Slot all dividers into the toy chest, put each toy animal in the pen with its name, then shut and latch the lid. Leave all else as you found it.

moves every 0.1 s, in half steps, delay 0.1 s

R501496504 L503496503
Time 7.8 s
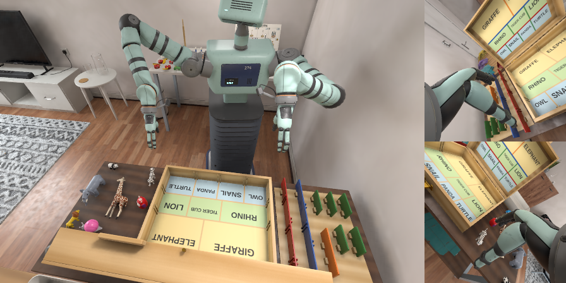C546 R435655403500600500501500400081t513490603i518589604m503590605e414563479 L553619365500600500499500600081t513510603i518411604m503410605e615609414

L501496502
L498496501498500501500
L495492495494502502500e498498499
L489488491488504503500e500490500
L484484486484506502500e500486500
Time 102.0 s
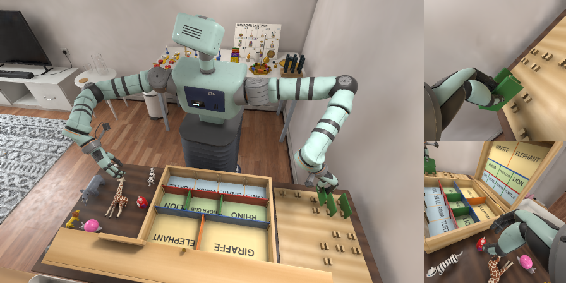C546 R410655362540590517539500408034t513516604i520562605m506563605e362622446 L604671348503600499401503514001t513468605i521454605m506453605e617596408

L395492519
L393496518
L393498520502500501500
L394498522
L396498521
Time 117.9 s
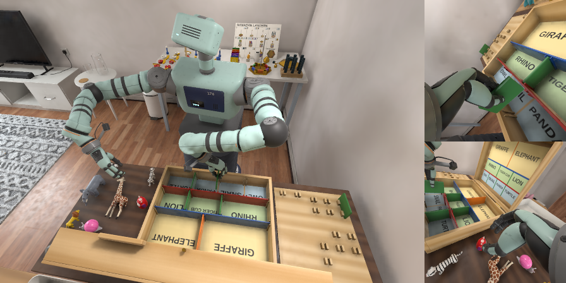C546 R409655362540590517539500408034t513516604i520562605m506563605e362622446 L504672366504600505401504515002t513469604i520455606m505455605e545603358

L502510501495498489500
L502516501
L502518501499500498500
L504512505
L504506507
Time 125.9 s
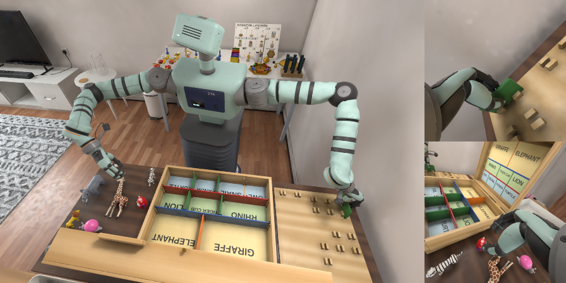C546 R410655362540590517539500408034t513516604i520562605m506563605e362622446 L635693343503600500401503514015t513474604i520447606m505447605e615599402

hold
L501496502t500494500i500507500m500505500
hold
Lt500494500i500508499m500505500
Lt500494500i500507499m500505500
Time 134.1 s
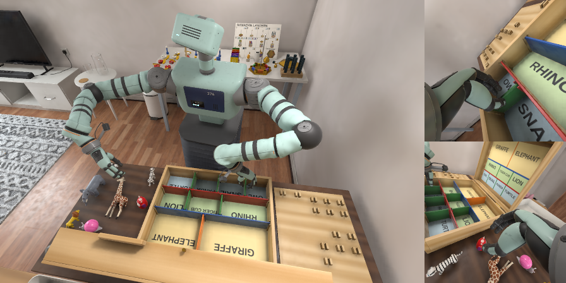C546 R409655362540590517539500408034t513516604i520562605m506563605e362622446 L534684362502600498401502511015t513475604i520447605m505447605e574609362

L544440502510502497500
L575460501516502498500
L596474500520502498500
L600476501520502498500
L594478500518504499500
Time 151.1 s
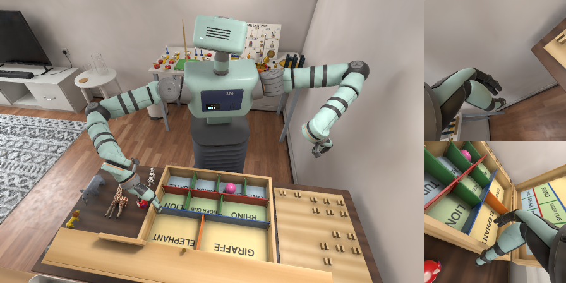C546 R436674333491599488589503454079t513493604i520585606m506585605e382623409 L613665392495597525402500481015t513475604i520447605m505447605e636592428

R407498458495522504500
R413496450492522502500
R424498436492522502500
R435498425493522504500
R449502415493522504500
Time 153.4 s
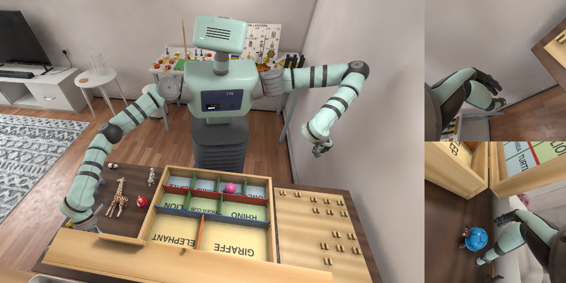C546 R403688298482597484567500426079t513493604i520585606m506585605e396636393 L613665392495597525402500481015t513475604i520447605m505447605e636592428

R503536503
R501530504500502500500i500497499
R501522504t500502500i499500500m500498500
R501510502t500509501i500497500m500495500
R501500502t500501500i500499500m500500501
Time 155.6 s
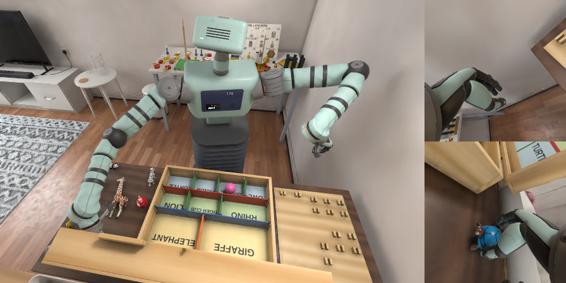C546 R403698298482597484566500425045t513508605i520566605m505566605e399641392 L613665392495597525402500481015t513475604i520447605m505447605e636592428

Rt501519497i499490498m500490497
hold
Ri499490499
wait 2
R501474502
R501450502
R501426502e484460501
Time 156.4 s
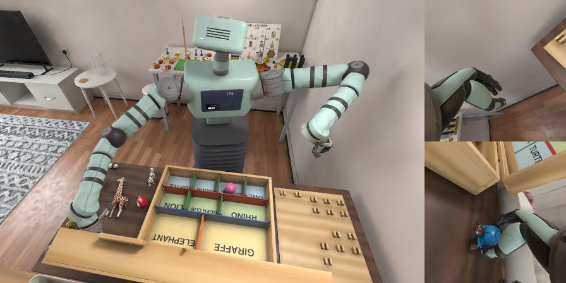C546 R403696298482597484566500425043t513510604i520566605m506565605e398641392 L613665392495597525402500481015t513475604i520447605m505447605e636592428

R502410506500498500500
R512402520500494500500
R525408537500486500500
R544440560499476498500
R558476581501468498500
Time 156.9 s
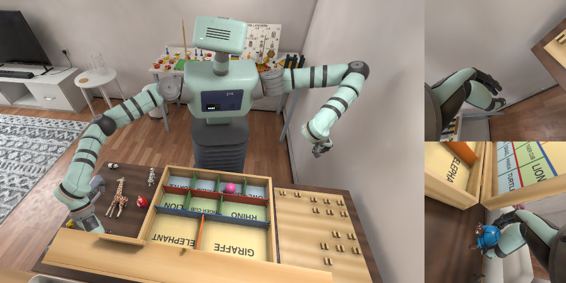C546 R406674302482597483570500429043t513510604i520566605m506565605e390628397 L613665392495597525402500481015t513475604i520447605m505447605e636592428

R565492590502462499500
R567498591502462499500
R568498593501462498500
R567498591501462498500
R567498591501462498500e487480527
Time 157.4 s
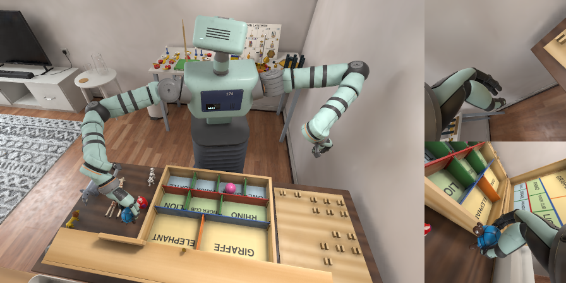C546 R424671325488597477590500455043t513510604i520566605m506565605e381623411 L613665392495597525402500481015t513475604i520447605m505447605e636592428

R567498591503462497500
R567498591504462499500
R567498591502462499500
R567498591501462498500
R567498591501462498500
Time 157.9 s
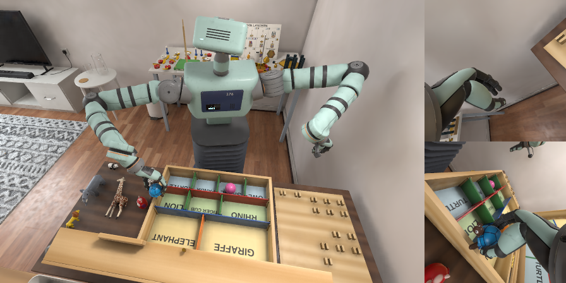C546 R444671352498597475600501493043t513510604i520566605m506565605e378618418 L613665392495597525402500481015t513475604i520447605m505447605e636593428

R564500588502462499500
R561508582502466499500
R544530560501476498500
R527552538501484498500
R514564519
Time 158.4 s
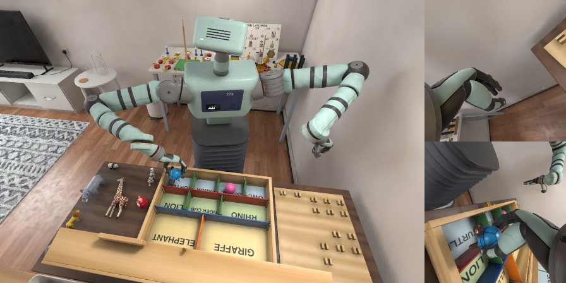C546 R459674371505597476598500520043t513510604i520566605m506565605e378620419 L613665392495597525402500481015t513475604i520447605m505447605e636593428

R504568505
R499562502500498500500
R499550502
R501536504
R501524502
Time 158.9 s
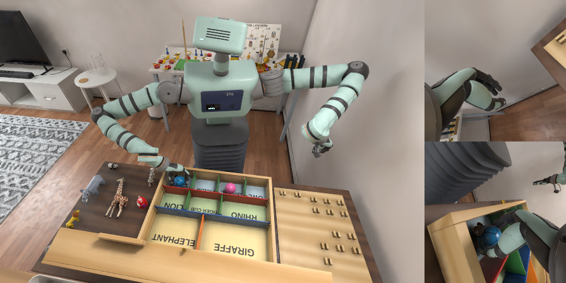C546 R460693373506597477597499524043t513510604i520566605m506565605e379633418 L613665392495597525402500481015t513475604i520447605m505447605e636593428

R499512502
hold
R501498502
hold
Rt500514498i500493499m499493499
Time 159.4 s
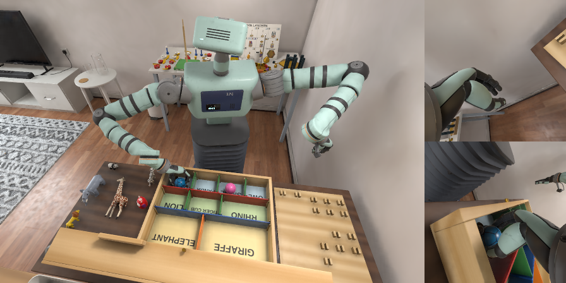C546 R461696373506597476597500524043t513510604i520566605m506565605e380636418 L613665392495597525402500481015t513475604i520447605m505447605e636593428

Rt500505500i500498500m500498500
Rt500499500i500501500m500501500
Rt500499500i500501500
Rt500498500i500502500m500502500
Rt500498500i500502500m500502500
Rt500495500i500506500m500506500
Rt500494500i500508500m500508500
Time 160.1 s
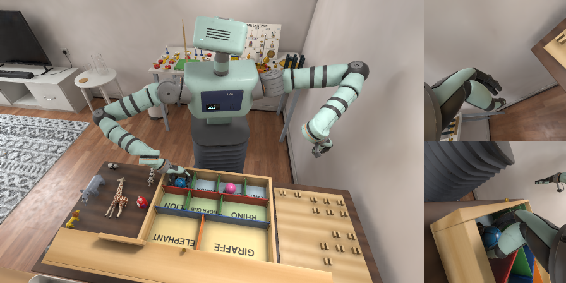C546 R460696373506597476597500524049t513507605i520569606m506568605e380636418 L613665392495597525402500481015t513475604i520447605m505447605e636593428

Rt500496500
hold
R501494502
R501476502
R499454502
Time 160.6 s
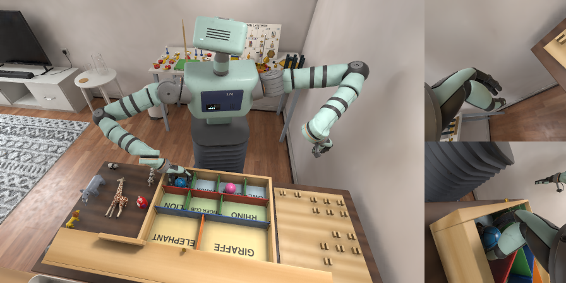C546 R461695373506597476597500524061t513502605i520576606m506576605e380636418 L613665392495597525402500481015t513475604i520447605m505447605e636593428

R499440502
R500434500500502500500t500497500i500503500m500504500
R490430493499506498500i500504500
R477430484501512498500t500497500m500504500
R461454474501522496500
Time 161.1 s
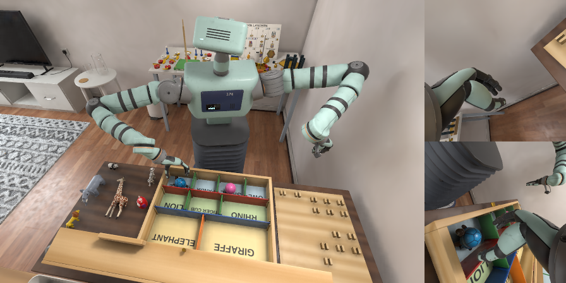C546 R459680372506597476598500522066t513500605i520578606m506578605e378624419 L613665392495597525402500481015t513475604i520447605m505447605e636593428

R447482461500530494500
R440494457500534492500
R440496457500536492500
R440498457500534494500
R440498457500534494500
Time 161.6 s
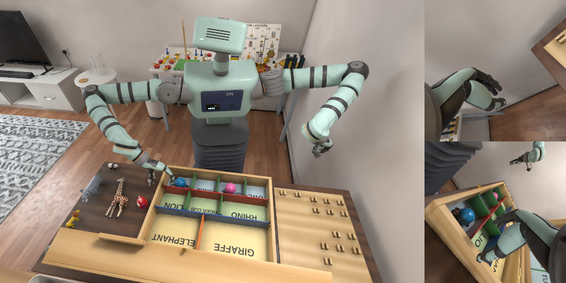C546 R444674360505597475599493491069t513498605i520580606m506580605e376613426 L613665392495597525402500481015t513475604i520447605m505447605e636593428

R442498456498534494500
R442498458498534494500
R440498459500534494500
R440496459500534494500
R442496458498534494500
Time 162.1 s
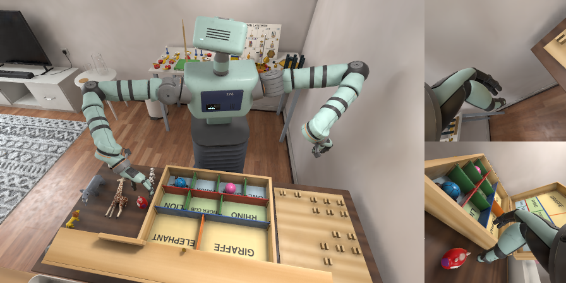C546 R429674349503597475592487462069t513498605i520580606m506580605e376610429 L613665392495597525402500481015t513475604i520447605m505447605e636593428

R442496456498536494500
R440498457500536494500
R442498458500534494500
R442496458498534494500e501506489
R442496458498534494500e503504482
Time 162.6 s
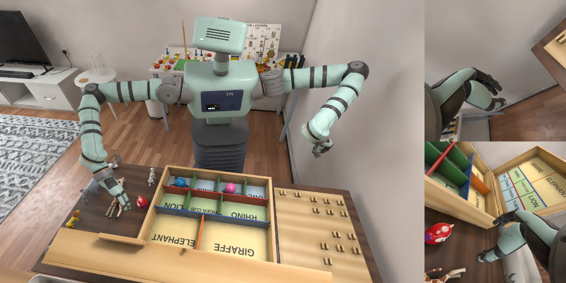C546 R411674335502597474571481432069t513498605i520580606m506580605e375612428 L613665392495597525402500481015t513475604i520447605m505447605e636593428

R442496458500534494500e503512480
R442498458500534494500
R442496456498536494500
R442498456498536494500
R442496456501534496500
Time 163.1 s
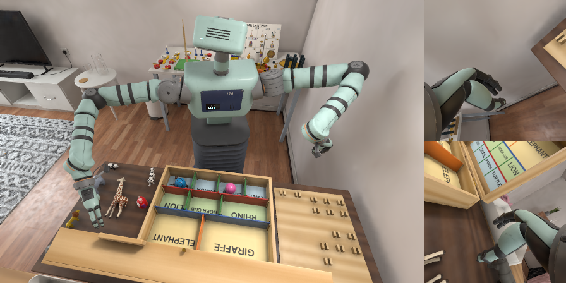C546 R394674322500597474543477413069t513498605i520580606m506580605e376615423 L613665392495597525402500481015t513475604i520447605m505447605e636592428

R444496458500534494500
R444496456498534494500
R444496456499534496500
R442496456501536496500
R444498458500536494500
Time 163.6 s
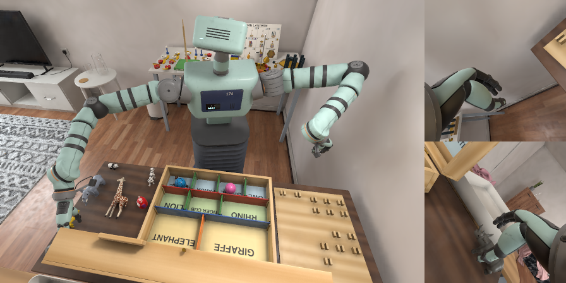C546 R378674310498597476512476404069t513498605i520580606m506580605e379620415 L613665392495597525402500481015t513475604i520447605m505447605e636592428

R446500457498534494500
R452504462499530496500
R468514474499520498500
R484524488500512500500
R497516497
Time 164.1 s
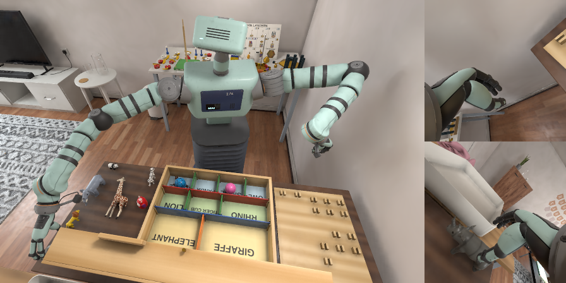C546 R365677300497597477485477404069t513498605i520580606m506580605e385627404 L613665392495597525402500481015t513475604i520447605m505447605e636592428

R502504499
hold
hold
R503510503
R503526503498500501500
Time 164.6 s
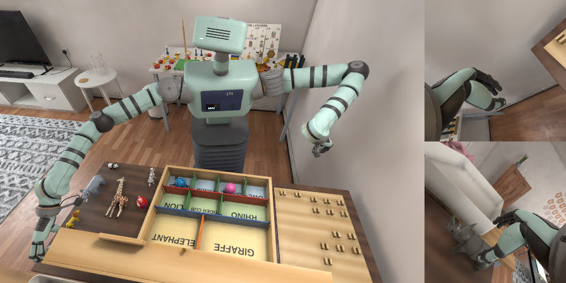C546 R365679300496597477484476404069t513498605i520580606m506580605e387628402 L613665392495597525402500481015t513475604i520447605m505447605e636592428

R503538503
R503542503499502502500t500503500i500498500m500497500
R503536503t500505500i500496500m500495500
R503526503
R503512503t500501500i500501500m500499500
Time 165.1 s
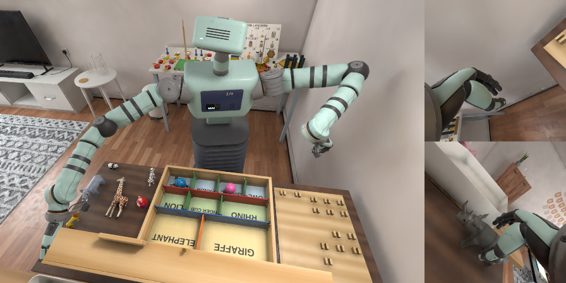C546 R365690300495597476483475404063t513502605i520577606m506577605e388634401 L613665392495597525402500481015t513475604i520447605m505447605e636592428

R501500504500500500500t500507500i500498500m500497500
Rt500501500i500499500m500499500
Rt500504500m500498500
Rt500511499i499495500m500493499
Rt500504500i500496500m500495500
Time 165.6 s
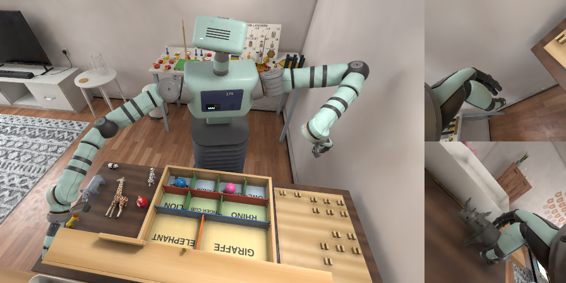C546 R365692300495597476484476404056t513506605i520576606m506574605e389635401 L613665392495597525402500481015t513475604i520447605m505447605e636592428

Rt500504500m500495500
Rt500503500i500496499m500495500
Ri500496500m500495500
Rt500503500i500495500m500495500
Rt500499500i500495500m500501500
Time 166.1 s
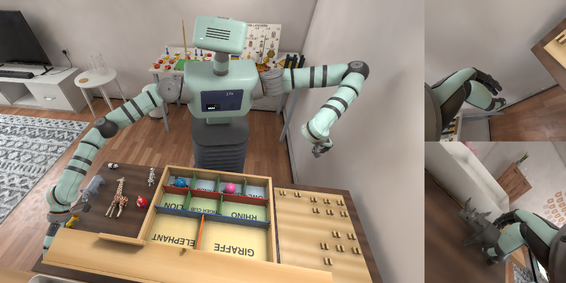C546 R365692300495597476484476404042t513514604i520569605m505566605e389635401 L613665392495597525402500481015t513475604i520447605m505447605e636592428

Ri500495500m500501500
Ri500495500
Rt500502500i500499500m500499500
Rt500512499i499496500m500494499
Rt501520496i499492499m500490498
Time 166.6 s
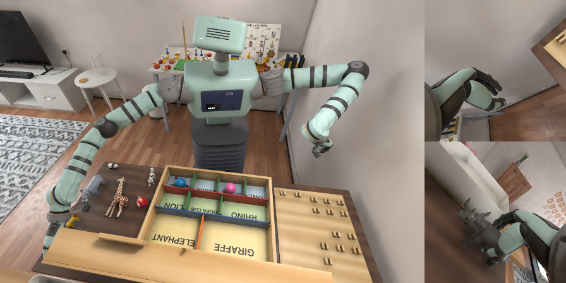C546 R365691300495597476484476404040t513513605i520564605m505566605e389635401 L613665392495597525402500481015t513475604i520447605m505447605e636592428

Rt502523495i499489498m499489497
Ri499488497
Rt502523494i499486497m499487497
hold
Rm500488497
hold
R502494501
R502476501
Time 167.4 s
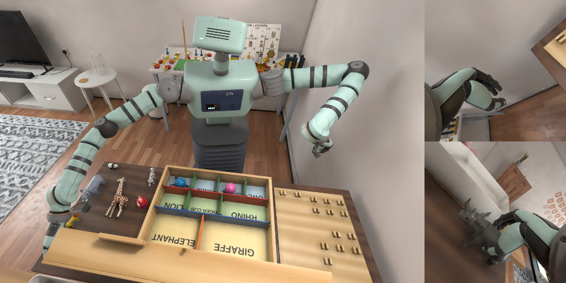C546 R365691300495597476484476404036t513515605i520563605m505564605e389635401 L613665392495597525402500481015t513475604i520447605m505447605e636592428

R501450502
R501426504e487456506
R505408505
R525404507500498500500
R548416514500496500500
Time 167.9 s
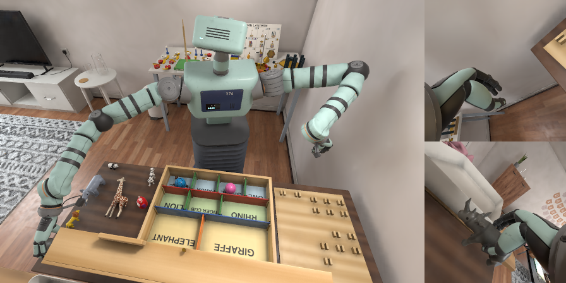C546 R365680300495597476483475404036t513515605i520563605m505564605e385626404 L613665392495597525402500481015t513475604i520447605m505447605e636592428

R574446520500494500500
R598478524499492498500
R608494528501492498500
R610496527502492499500
R610496527500492500500
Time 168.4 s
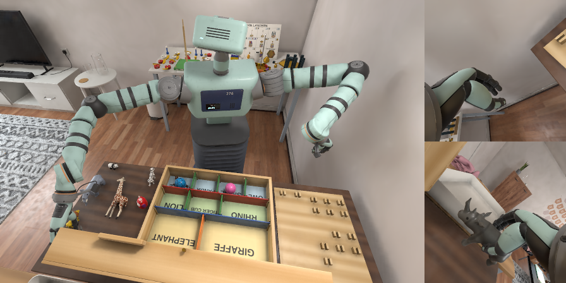C546 R386666305496597476488475404036t513515605i520563605m505564605e381615411 L613665392495597525402500481015t513475604i520447605m505447605e636592428

R608498528499492498500
R608498528501490498500
R610498527502490499500
R610496527500492500500e512512476
R607496526499492498500
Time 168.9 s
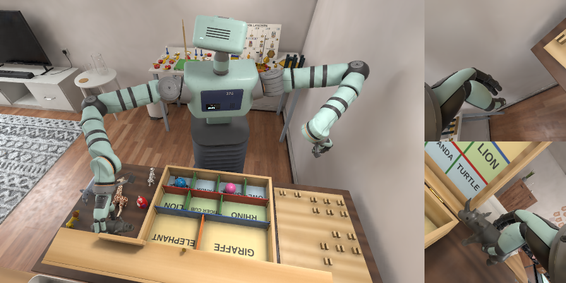C546 R416666312498597476496476403036t513515605i520563605m505564605e382617410 L613665392495597525402500481015t513475604i520447605m505447605e636592428

R607496526499492498500
R606496528500492500500
R606496528502492499500
R605498526502490499500
R607496526500490500500
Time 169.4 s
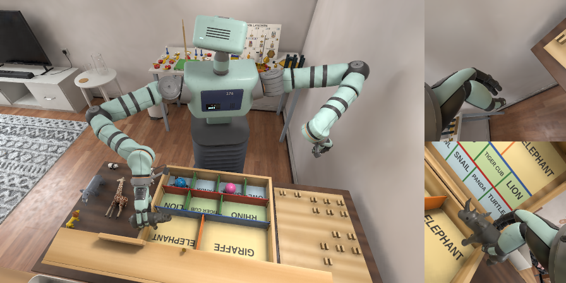C546 R446666319500597476503476403036t513515605i520563605m505564605e387623400 L613665392495597525402500481015t513475604i520447605m505447605e636592428

R608496528500492500500e553526443
R606496528499492498500e554524447
R605496526499492498500e562526447
R603496527500492500500e570524447
R604496529500492500500e578522451
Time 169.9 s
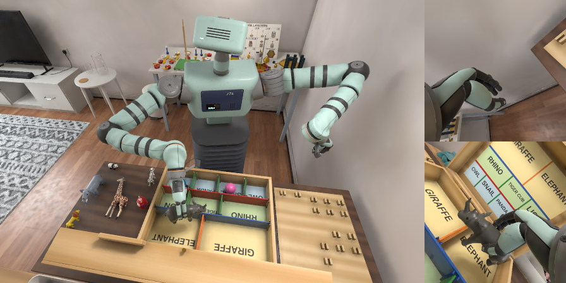C546 R476666326502597476510475404036t513515605i520563605m505564605e402630386 L613665392495597525402500481015t513475604i520447605m505447605e636592428

R605496526500492500500e583522456
R605496526500492500500e588518458
R604498529499492498500e588516465
R603496527499492498500e591512470
R601496527500492500500t501524494i499488498e593508478
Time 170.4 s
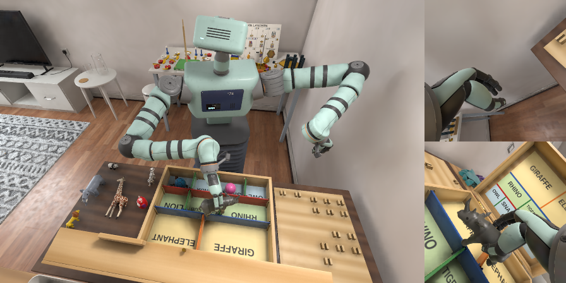C546 R505666333504597476517476405036t513515605i520563605m505564605e425636374 L614665392495597525402500481015t513475604i520447605m505447605e636592428

R595502527500492500500e587510486
R573522521499494498500e565518496
R546546514499496498500e540528503
R521560507e517532510
R501566502e501534512
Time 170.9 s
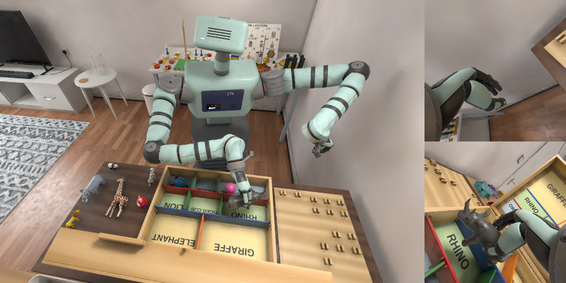C546 R528671338505597476523476406036t513515605i520563606m505564605e445640371 L614665392495597525402500481015t513475604i520447605m505447605e636592428

R494560502e497530511
R497550503e498524509
R499536502
R499524502
R497510503
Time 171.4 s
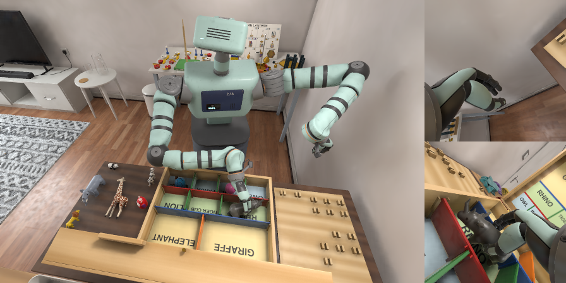C546 R529686338505597476523476406036t513515605i520563606m505564605e446647373 L613665392495597525402500481015t513475604i520447605m505447605e636592428

R496500501
hold
hold
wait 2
R497496503
hold
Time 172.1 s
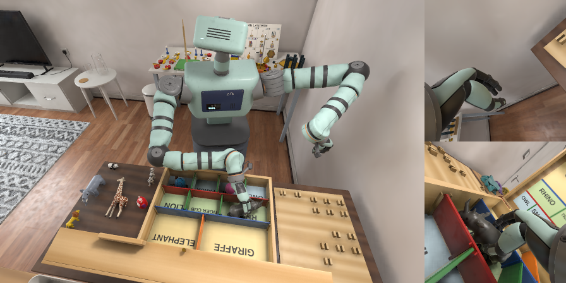C546 R529689338506597476523476406036t513515605i520563606m505564605e446648374 L614665392495597525402500481015t513475604i520447605m505447605e636592428

R496498501
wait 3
Rt501512498i499494499m500494499
Rt501500500i500499500m500499500
Rt500499500i500501500m500501500
Rt500499500i500502500m500502500
Rt500499500i500502500m500502500
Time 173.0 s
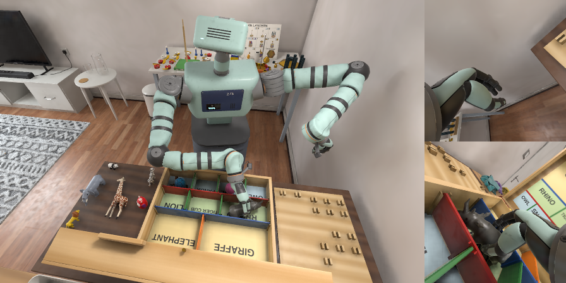C546 R529689338506597476523476406038t513513605i520563606m505564606e445648374 L614665392495597525402500481015t513475604i520447605m505447605e636592428

Rt500498500i500503500m500503500
Rt500493500i500507500m500507500
Rt500494500i500506500m500505500
Rt500497500
hold
R499484502
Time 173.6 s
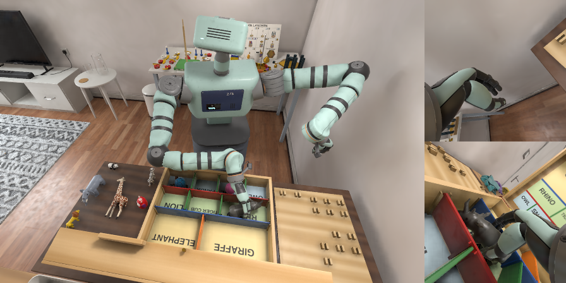C546 R529689338506597476523476406052t513507605i520571606m506572606e445648374 L614665392495597525402500481015t513475604i520447605m505447605e636592428

R499462502
R492444502t500496500i500504500m500504500
R487432504502502499500e492468488
R462438505504510499500e477470492
R424464509510520497500e449488504
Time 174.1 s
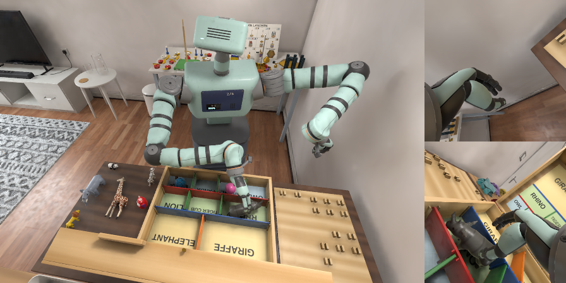C546 R527679338506597477522476406057t513505605i520574606m506574606e444644372 L614665392495597525402500481015t513475604i520447605m505447605e636592428

R398484513513528496500e430498511
R387496513516530498500
R387498511516530498500
R389498511516530498500
R389498513516532498500
